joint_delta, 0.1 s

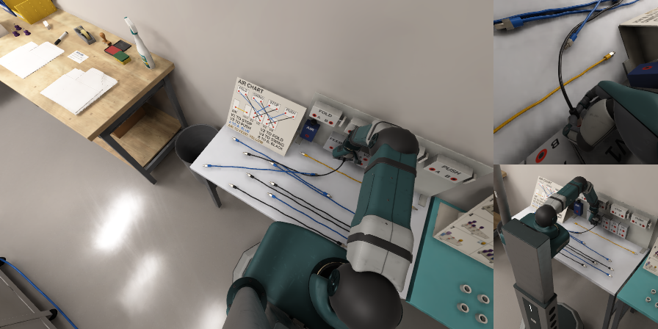R joints -5 82 63 22 -98, 673 22 905, 31 -57 -76, -5 79 -61, 1, tips 22 36 105, 18 59 108, 7 45 63. Torso joints 915. Base. Camera -8 205 1846, 38 22 -90, 50 -86 0

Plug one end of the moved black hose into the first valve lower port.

R501507477512504499t498513493i503486493m500499501 B500500500
